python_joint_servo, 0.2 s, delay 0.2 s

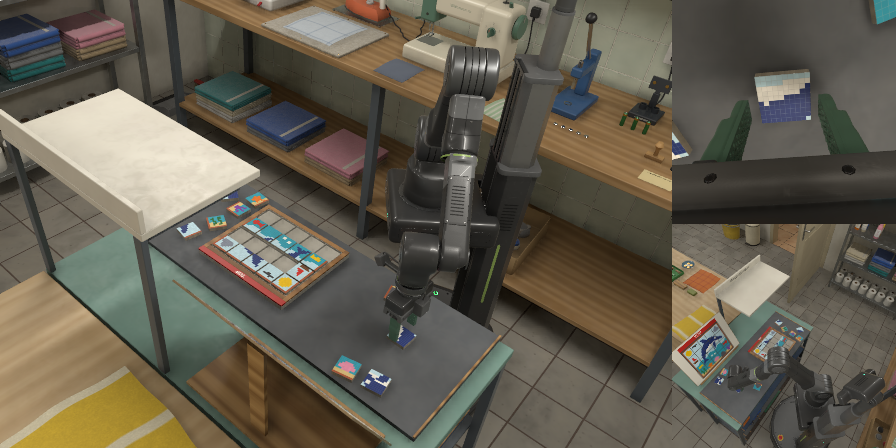R joints -86 48 86 0 46 -53, 164 506 49, 0 0 -100, -66 -75 0, 56. Torso joints 452. Base. Camera 359 1421 1081, -2 -77 -63, -100 -2 6
arm.servo_j([-1.494, 0.835, 1.496, 0.002, 0.811, -0.926])
arm.gripper.move(0.056)
torso.move(0.452)
base.move(0.000, 0.000, 0.000)

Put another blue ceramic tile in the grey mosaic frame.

arm.servo_j([-1.494, 0.868, 1.502, 0.002, 0.774, -0.926])
